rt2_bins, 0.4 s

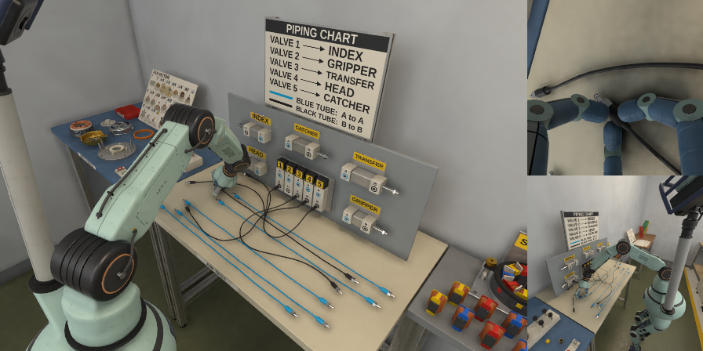R 554 343 6, 3 57 -82, -3 -82 -58, 11, tips 0 -15 132, 12 5 133, -12 4 133. Base. Camera -125 -561 799, 61 58 -55, 69 -72 0

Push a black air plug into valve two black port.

0 128 127 136 128 128 126 255 128 129 127 126 126 127 130 127 126 128 128 128
